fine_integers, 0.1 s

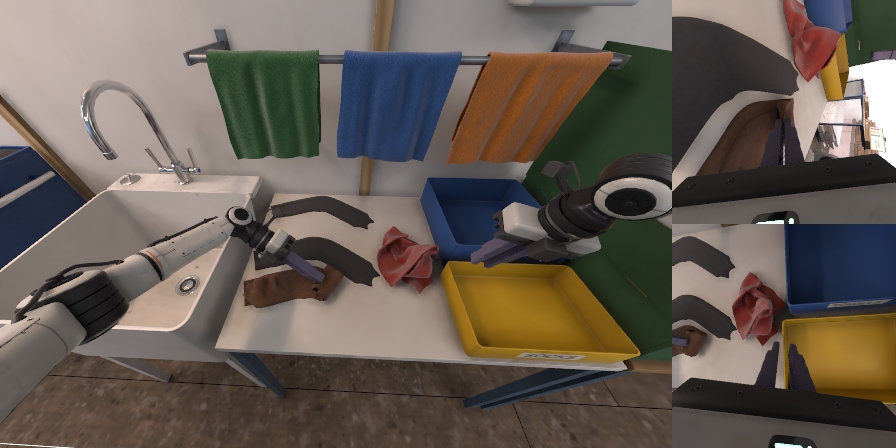R 441 -320 961, 29 11 -95, -22 -96 -17, 18. L 484 49 817, -27 -77 -57, -28 -50 82, 4. Base. Head 0 45. Camera 151 0 1360, 71 0 -71, 0 -100 0
44052,-31999,96127,-29457,3686,-4218,1766,48400,4926,81672,21307,-4714,-1356,391,0,0,0,-3,7870

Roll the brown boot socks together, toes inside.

44054,-32004,96122,-29458,3689,-4215,1766,48587,5443,81253,21170,-4442,-1300,617,-12,1,2,16,7870
